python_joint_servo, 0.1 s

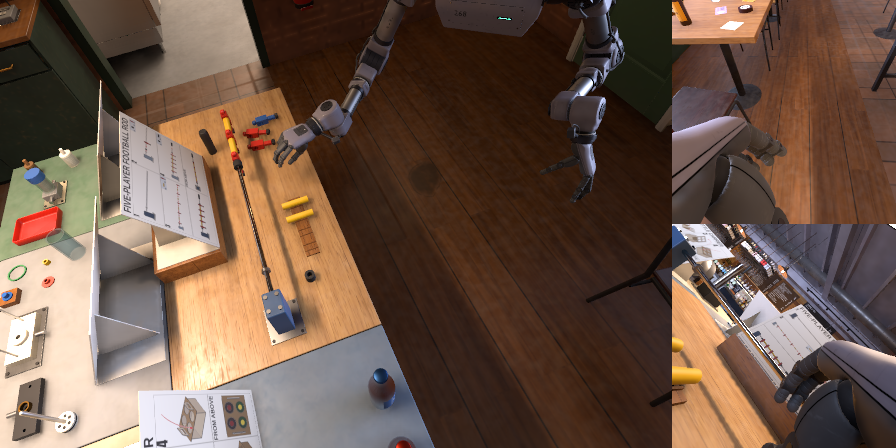R joints -7 24 89 -52 -30 68, 522 -489 945, 48 -45 -76, 76 -22 61, 39, tips 15 20 124, 23 74 126, 5 74 125, -11 40 66, -27 38 59. L joints -36 23 135 0 -74 98, 301 345 915, 29 -42 -86, -35 -88 31, 96, tips 15 12 123, 26 -105 124, 5 -106 125, -16 -106 122, -40 -102 103. Torso joints 536. Base. Camera 1223 150 1873, -47 -33 -82, -42 90 -11
right.servo_j([-0.119, 0.416, 1.549, -0.911, -0.520, 1.185])
right.gripper.move(0.039)
right.move_thumb(0.015, 0.020, 0.124)
right.move_index(0.023, 0.074, 0.126)
right.move_middle(0.005, 0.074, 0.125)
right.move_ring(-0.011, 0.040, 0.066)
right.move_little(-0.027, 0.038, 0.059)
left.servo_j([-0.623, 0.398, 2.350, -0.005, -1.294, 1.705])
left.gripper.move(0.096)
left.move_thumb(0.015, 0.012, 0.123)
left.move_index(0.026, -0.105, 0.124)
left.move_middle(0.005, -0.106, 0.125)
left.move_ring(-0.016, -0.106, 0.122)
left.move_little(-0.040, -0.102, 0.103)
torso.move(0.536)
base.move(0.000, 0.000, 0.000)

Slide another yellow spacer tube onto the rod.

right.servo_j([-0.090, 0.371, 1.577, -0.733, -0.462, 0.837])
left.servo_j([-0.624, 0.402, 2.350, -0.003, -1.292, 1.708])
